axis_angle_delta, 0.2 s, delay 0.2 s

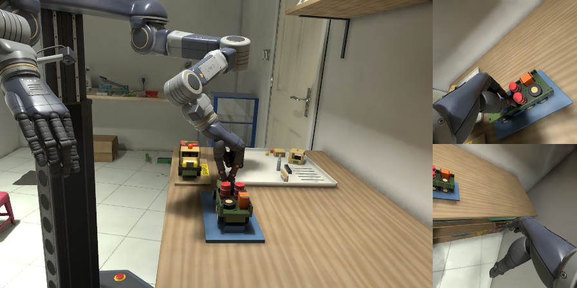R 400 -288 203, 0 0 -100, 100 0 0, 96, tips 15 -12 123, 21 106 124, 4 106 125, -13 107 122, -28 104 102. L 521 69 105, 0 0 -100, -74 -67 0, 0, tips 15 -41 125, 16 -54 126, 7 -44 74, -10 -40 66, -21 -39 59. Base. Camera 928 -538 387, -57 78 -27, 80 60 6

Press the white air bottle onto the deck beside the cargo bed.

right position: 0.0 0.0 0.0; rotation: -0.99 -0.11 0.01 0.1
left position: 0.0 0.0 -1.4; rotation: 0.74 0.67 0.00 0.6; thumb: 0.0 -0.7 -0.2; index: 0.1 0.6 -0.2; middle: 0.0 0.0 -0.3; ring: 0.0 0.0 -0.3; little: 0.0 0.0 -0.3
base: 0.0 0.0 0.0
